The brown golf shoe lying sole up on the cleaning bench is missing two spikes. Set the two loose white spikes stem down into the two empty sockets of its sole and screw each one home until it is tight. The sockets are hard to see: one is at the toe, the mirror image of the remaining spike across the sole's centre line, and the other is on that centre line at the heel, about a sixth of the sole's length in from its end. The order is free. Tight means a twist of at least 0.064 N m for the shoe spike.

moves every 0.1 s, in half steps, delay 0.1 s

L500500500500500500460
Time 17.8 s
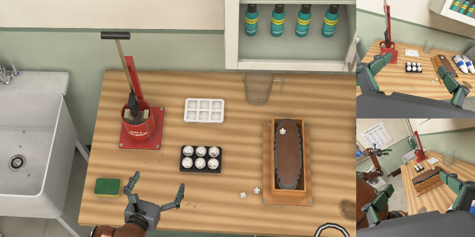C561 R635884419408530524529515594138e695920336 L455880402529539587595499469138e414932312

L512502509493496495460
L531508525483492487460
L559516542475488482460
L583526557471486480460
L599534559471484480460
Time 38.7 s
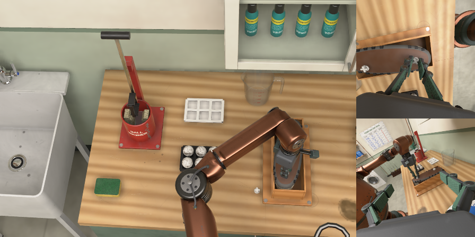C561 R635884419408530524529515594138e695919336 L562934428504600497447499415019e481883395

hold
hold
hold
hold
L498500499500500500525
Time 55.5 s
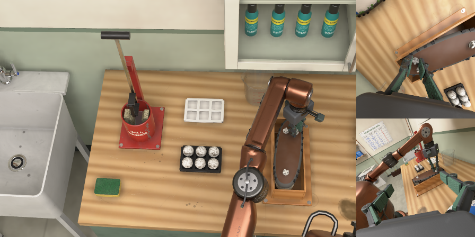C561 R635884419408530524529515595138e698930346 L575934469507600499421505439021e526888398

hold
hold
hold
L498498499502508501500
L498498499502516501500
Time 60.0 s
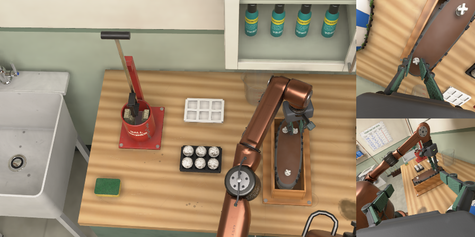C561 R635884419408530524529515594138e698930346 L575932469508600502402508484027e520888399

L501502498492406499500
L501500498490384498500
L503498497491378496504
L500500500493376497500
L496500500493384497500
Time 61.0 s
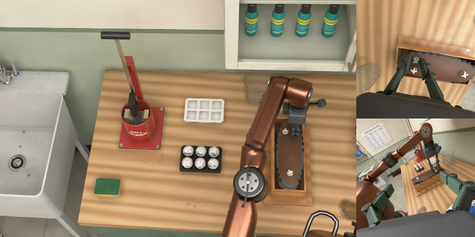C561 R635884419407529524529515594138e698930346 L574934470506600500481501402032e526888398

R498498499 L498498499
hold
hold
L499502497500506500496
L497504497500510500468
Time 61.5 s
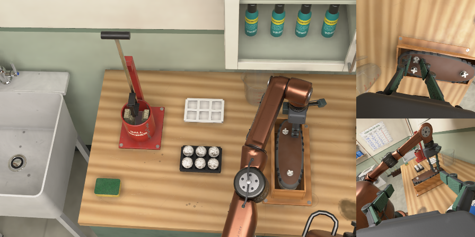C561 R635884419408530524529515595138e698930347 L574934470506600500481501402032e527887397

L499504497500510500500
hold
hold
hold
hold
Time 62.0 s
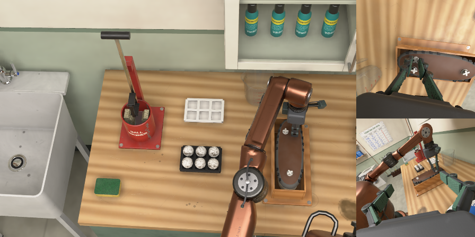C561 R635884419408530524529515595138e698930346 L574934470506600499476501403020e526888398

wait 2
L498500499502508501500
L498500499502516501500
L498500499502522501500
L497502501502524501500
L499502502502524501500
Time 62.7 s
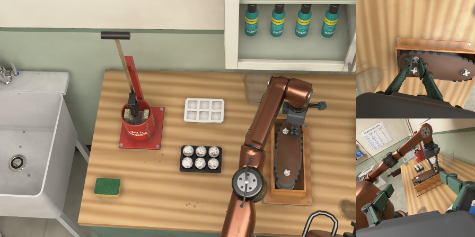C561 R635884419408530524529515595138e698930346 L574934469506600500469501405020e525888398

L497502501502522501500
L498500499500498500500
hold
hold
hold
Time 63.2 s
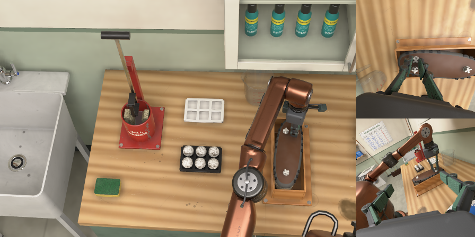C561 R635884419408530524529515594138e698930346 L574934469506600500463502407020e525888398

hold
L500500500500500500524
hold
hold
hold
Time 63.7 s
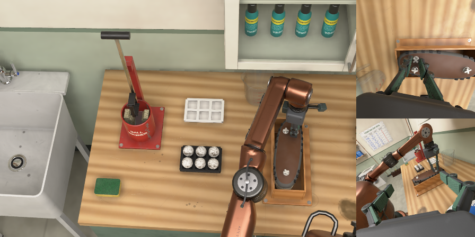C561 R635884419408530524529515595138e698930347 L574934469506600499464502407028e526888398

hold
hold
hold
L500494500510500497500
L499488497519500496500
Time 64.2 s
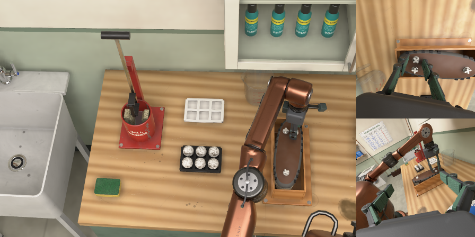C561 R635884419408530524529515595138e698930347 L574934469506600500464502407044e526888398

L494484493526498493500
L492474488531498491500
L493464485537498488500
L494448481540500485500
L493440478540500485500
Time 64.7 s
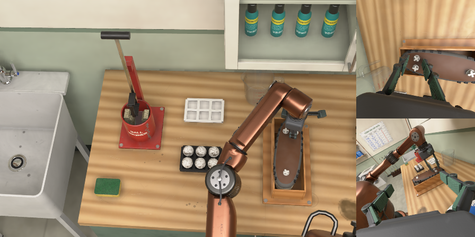C561 R635884419407529524529515594138e698930346 L574930468511597520466523409045e502889402

L491428477539500483500
L489422472539500483500
L487420467537500482500
L483422461536500484500
L478432451538500485500
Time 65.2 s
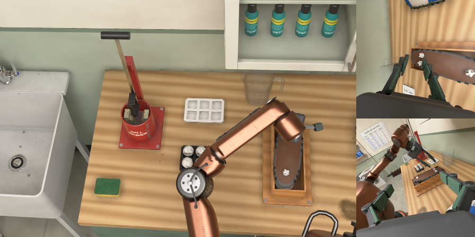C561 R635884419407529524529515595138e698930347 L571914463522584549471554421045e480886399

L475448441538500485500
L474472439538500485500
L476494446535500486500
L485504466523502490500
hold
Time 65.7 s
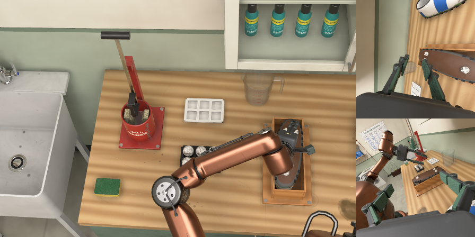C561 R635884419407529524529515595138e698930346 L566904451532562571480578441045e461884393

L499500497503500499500
hold
hold
hold
hold
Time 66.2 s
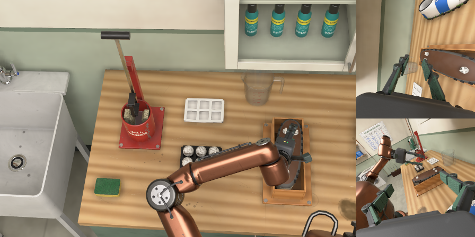C561 R635884419408530524529515595138e698930346 L565905449533558574482581445045e458885392

hold
hold
hold
hold
hold
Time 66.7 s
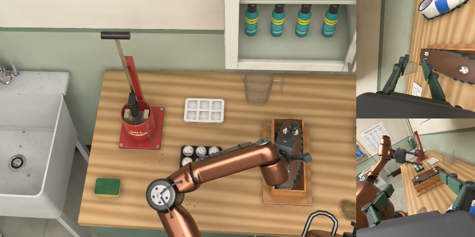C561 R635884419408530524529515595138e698930346 L565905449533558574482581445045e459885392

hold
hold
hold
hold
hold
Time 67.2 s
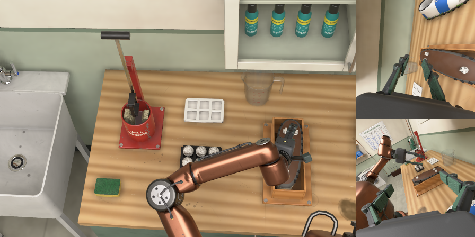C561 R635884419408530524529515595138e698930346 L565905449533558574482581445045e459885392

done
